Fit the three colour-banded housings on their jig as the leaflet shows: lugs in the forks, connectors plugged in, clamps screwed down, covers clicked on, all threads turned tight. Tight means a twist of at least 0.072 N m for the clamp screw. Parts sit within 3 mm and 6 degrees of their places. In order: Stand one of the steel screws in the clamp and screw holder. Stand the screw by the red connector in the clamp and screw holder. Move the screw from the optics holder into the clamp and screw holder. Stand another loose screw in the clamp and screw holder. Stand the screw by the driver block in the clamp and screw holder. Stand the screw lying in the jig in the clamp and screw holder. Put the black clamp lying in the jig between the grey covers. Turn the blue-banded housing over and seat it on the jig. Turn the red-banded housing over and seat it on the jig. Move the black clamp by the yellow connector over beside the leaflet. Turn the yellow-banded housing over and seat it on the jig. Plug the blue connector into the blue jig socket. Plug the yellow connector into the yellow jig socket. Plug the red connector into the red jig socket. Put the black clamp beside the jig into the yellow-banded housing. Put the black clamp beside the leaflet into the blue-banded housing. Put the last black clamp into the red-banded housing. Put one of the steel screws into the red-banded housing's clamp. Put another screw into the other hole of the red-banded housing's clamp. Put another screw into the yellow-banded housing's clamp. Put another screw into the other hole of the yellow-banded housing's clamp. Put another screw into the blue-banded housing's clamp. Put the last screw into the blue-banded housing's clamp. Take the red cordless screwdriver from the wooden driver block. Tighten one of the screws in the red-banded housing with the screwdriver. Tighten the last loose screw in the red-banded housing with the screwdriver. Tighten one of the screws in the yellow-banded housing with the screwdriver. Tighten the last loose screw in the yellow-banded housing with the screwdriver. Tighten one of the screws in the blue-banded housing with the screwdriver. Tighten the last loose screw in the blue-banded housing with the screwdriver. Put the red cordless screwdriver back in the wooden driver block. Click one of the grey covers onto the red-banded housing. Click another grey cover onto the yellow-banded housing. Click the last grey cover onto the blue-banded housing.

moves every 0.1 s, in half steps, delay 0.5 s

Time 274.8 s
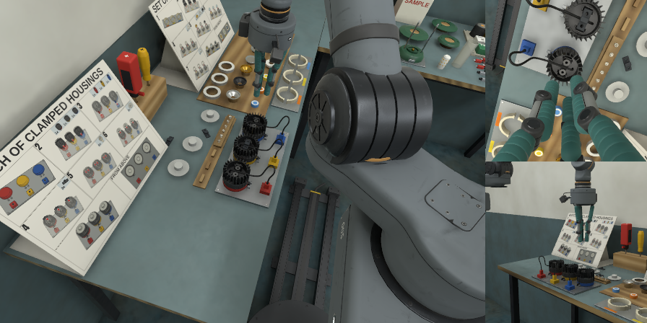C551 R528634419501600501433502426017e534520376

R500550500e499546502
R500550500e499546504
R500542500e499542502
R500536500e501536498
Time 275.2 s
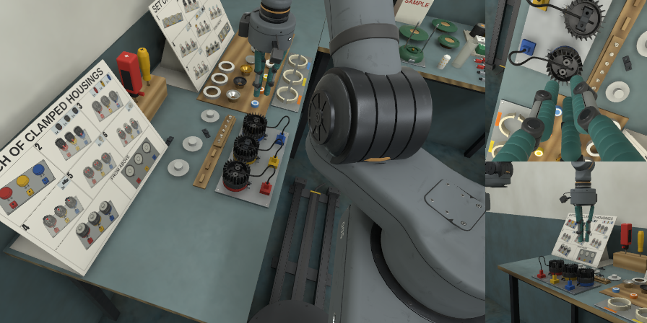C551 R528635419501600501433502426017e534520376

R500538500e500540500
R500540500e500540500
R500534500e501536498
R500522500e502528494
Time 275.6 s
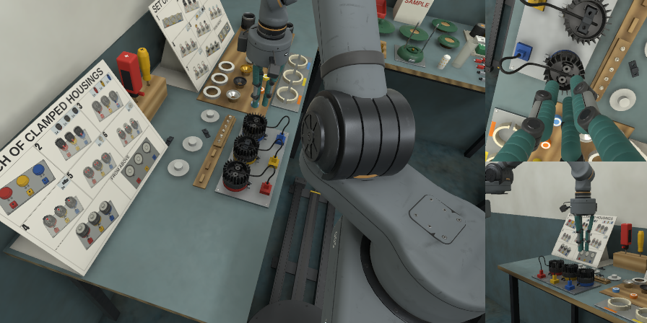C551 R528646419501600501433502426017e534532376

hold
hold
R500500500
hold
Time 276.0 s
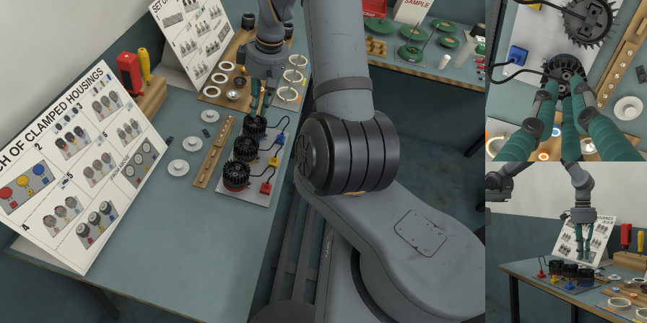C551 R528655419501600501433502426017e534540376

hold
R473508497500500500504
R445514493500502500500
R421520489500502500500
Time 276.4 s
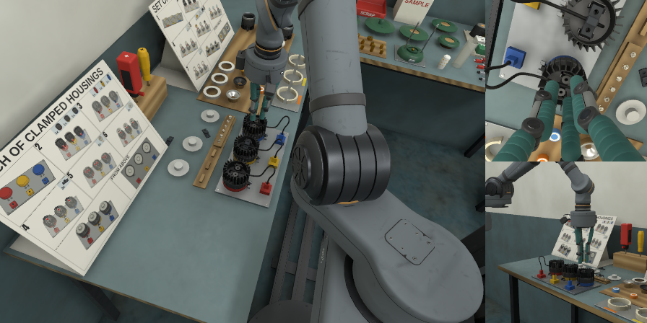C551 R528656419501600501433502426017e534542376

R412522488500502500500
R408524487500504500500
R408524487
R405524488501502503500
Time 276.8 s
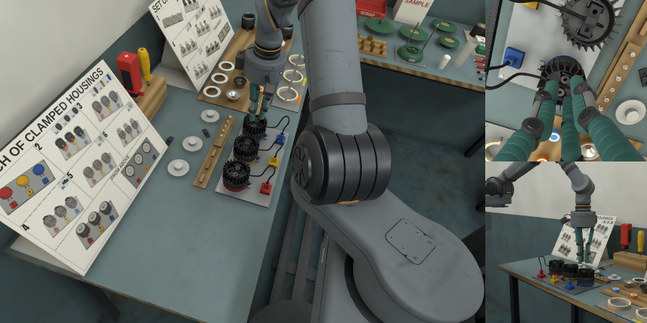C551 R527657419501600501433502426018e533542376

R405522488501504503500
R406522486
R406524486502502501500
R408524490502502501500
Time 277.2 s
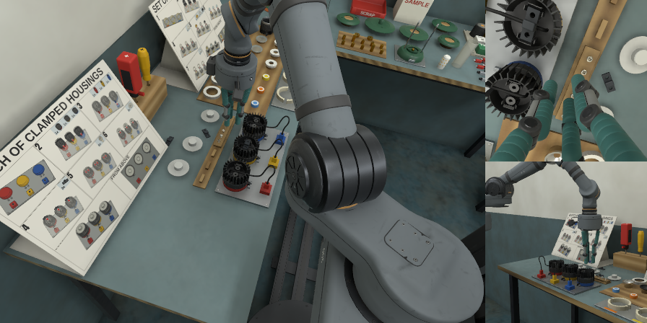C551 R508661416501600501431501428021e521548375

R413522491501502503500
R429518492501502503500
R449514493
R473506497
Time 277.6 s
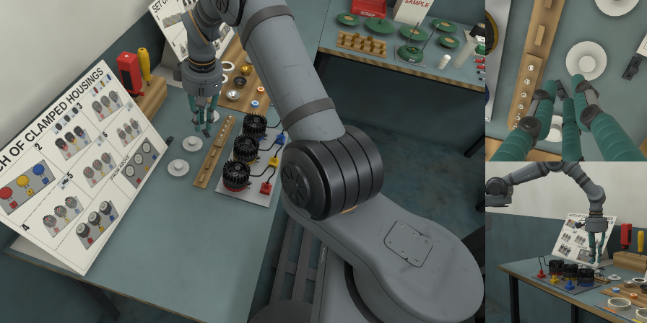C551 R485667413501600500429501429021e505558372

R491502499
hold
R500500500500502500500
hold
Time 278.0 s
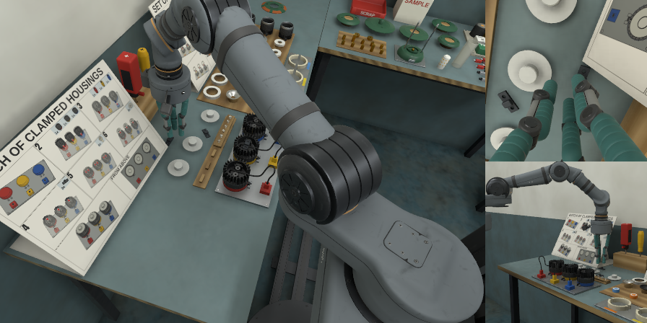C551 R469671411500600500428501430021e498566370

hold
hold
hold
hold
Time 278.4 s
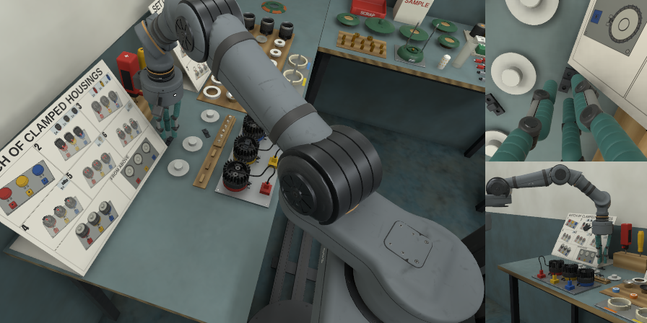C551 R466672411500600501428500431021e496568369

R498500499
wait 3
R499514502499500502500
R499528502
R499532502
R499526502
R500514500
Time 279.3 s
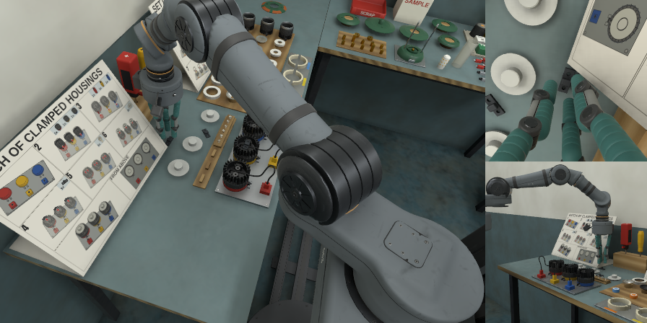C551 R466672411500600501427501431021e496568369

R498504499500500500486
R498502499
R500504500
hold
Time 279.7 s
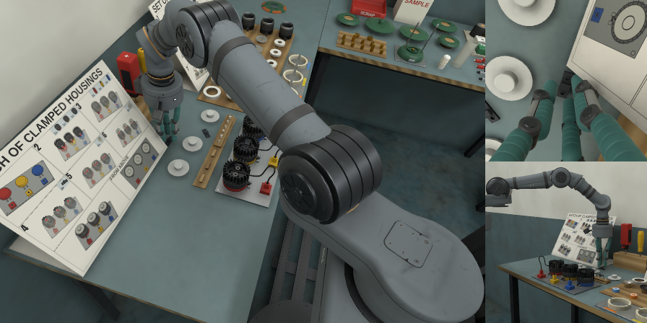C551 R465677411500600500427500431021e496573370

hold
hold
R500502500502500501495
hold
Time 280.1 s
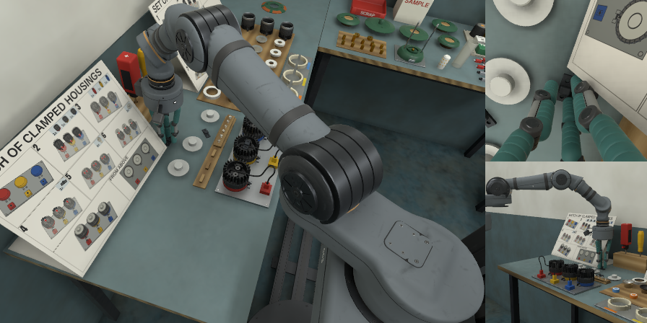C551 R465678411500600500427500431014e495574370

hold
hold
hold
R499502502500500500497
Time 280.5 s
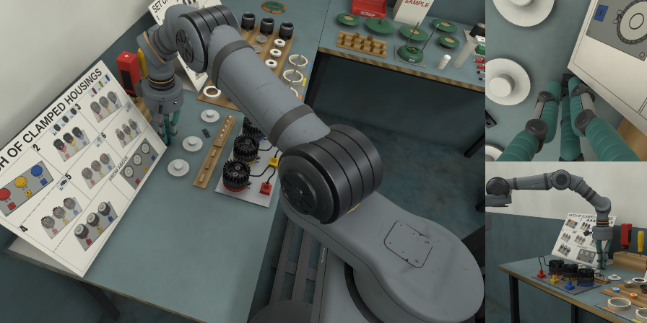C551 R465679411499600500427500431011e495574370

R499502502
hold
R500502500498500499495
hold
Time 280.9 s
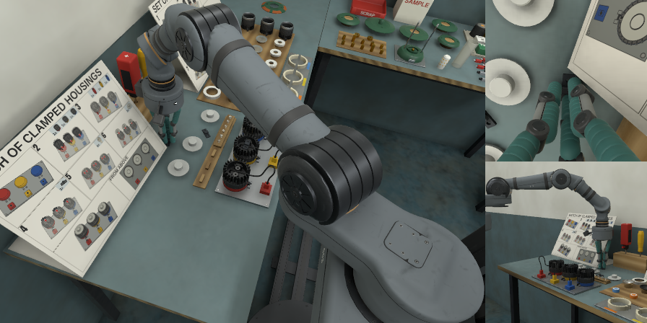C551 R465679411499600501427500431010e495573370

R500502500500500500500
hold
hold
R500480500
